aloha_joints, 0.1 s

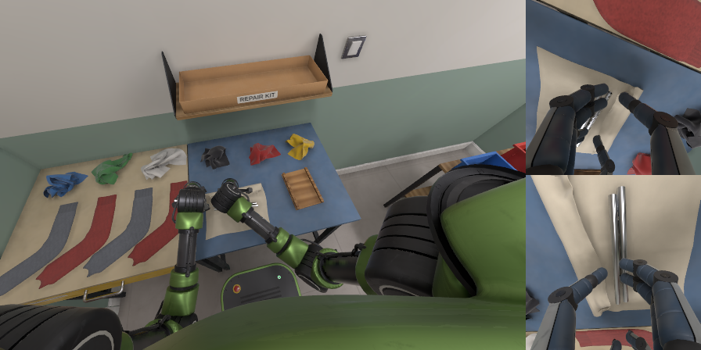R joints -41 2 105 -33 -77 -132, 464 27 832, 8 -1 -100, -99 13 -8, 16, tips 0 -17 145, 12 17 147, -12 16 147. L joints -15 -10 122 -21 -71 -150, 470 156 857, 11 -1 -99, 96 25 10, 14, tips 0 16 145, 12 -15 146, -12 -15 147. Torso joints 613. Base. Camera 99 -15 1604, 51 -12 -85, -23 -97 0
[-0.268, -0.167, 2.121, -0.365, -1.232, -2.613, 0.11, 0.000, 0.016, 0.145, 0.012, -0.015, 0.146, -0.012, -0.015, 0.147, -0.722, 0.043, 1.833, -0.575, -1.337, -2.310, 0.13, 0.000, -0.017, 0.145, 0.012, 0.017, 0.147, -0.012, 0.016, 0.147, 0.613, 0.000, 0.000, 0.000]

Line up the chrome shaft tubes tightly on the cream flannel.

[-0.244, -0.126, 2.122, -0.305, -1.347, -2.708, 0.11, 0.000, 0.016, 0.145, 0.012, -0.016, 0.147, -0.012, -0.015, 0.146, -0.706, 0.071, 1.825, -0.522, -1.404, -2.331, 0.13, 0.000, -0.017, 0.146, 0.012, 0.016, 0.147, -0.012, 0.016, 0.147, 0.613, 0.000, 0.000, 0.000]
